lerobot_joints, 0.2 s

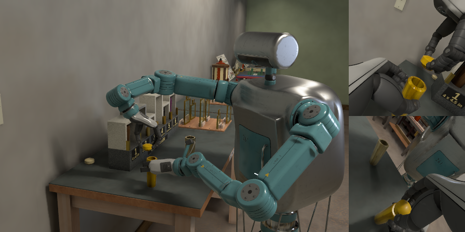R joints 111 31 -102 72 131 -107 -122, 484 -206 158, 0 0 -100, -97 26 0, 30, tips 16 23 124, 21 69 125, 4 69 125. L joints 59 12 -81 101 -4 -40 134, 471 -187 80, 0 -93 -37, -100 0 0, 34, tips 15 -22 124, 21 -71 125, 5 -71 125. Torso joints 237. Base. Camera 883 1066 612, -36 -90 -25, -93 37 1
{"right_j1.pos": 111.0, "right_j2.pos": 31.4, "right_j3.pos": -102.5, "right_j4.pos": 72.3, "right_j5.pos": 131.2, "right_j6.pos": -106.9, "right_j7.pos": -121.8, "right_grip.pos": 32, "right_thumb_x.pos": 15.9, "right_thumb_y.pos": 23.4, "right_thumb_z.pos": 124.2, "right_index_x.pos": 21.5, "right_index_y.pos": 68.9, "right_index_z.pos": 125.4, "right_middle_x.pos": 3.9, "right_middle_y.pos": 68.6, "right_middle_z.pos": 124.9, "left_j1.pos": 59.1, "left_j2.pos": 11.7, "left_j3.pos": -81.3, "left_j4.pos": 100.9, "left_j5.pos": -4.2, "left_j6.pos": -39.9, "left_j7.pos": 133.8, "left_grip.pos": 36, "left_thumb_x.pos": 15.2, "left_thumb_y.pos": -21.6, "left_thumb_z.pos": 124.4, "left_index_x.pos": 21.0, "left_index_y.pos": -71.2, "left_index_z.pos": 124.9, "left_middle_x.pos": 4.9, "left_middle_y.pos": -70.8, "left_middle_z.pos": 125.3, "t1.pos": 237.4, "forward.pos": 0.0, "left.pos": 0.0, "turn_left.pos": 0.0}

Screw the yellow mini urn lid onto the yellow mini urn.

{"right_j1.pos": 111.0, "right_j2.pos": 31.5, "right_j3.pos": -102.5, "right_j4.pos": 72.3, "right_j5.pos": 131.2, "right_j6.pos": -106.9, "right_j7.pos": -121.7, "right_grip.pos": 16, "right_thumb_x.pos": 17.1, "right_thumb_y.pos": 38.4, "right_thumb_z.pos": 120.3, "right_index_x.pos": 20.3, "right_index_y.pos": 58.9, "right_index_z.pos": 123.2, "right_middle_x.pos": 4.1, "right_middle_y.pos": 62.7, "right_middle_z.pos": 122.5, "left_j1.pos": 59.1, "left_j2.pos": 11.7, "left_j3.pos": -81.3, "left_j4.pos": 100.9, "left_j5.pos": -4.2, "left_j6.pos": -39.9, "left_j7.pos": 133.8, "left_grip.pos": 20, "left_thumb_x.pos": 16.1, "left_thumb_y.pos": -37.4, "left_thumb_z.pos": 120.7, "left_index_x.pos": 20.5, "left_index_y.pos": -60.6, "left_index_z.pos": 122.3, "left_middle_x.pos": 5.0, "left_middle_y.pos": -66.6, "left_middle_z.pos": 124.4, "t1.pos": 237.4, "forward.pos": 0.0, "left.pos": 0.0, "turn_left.pos": 0.0}
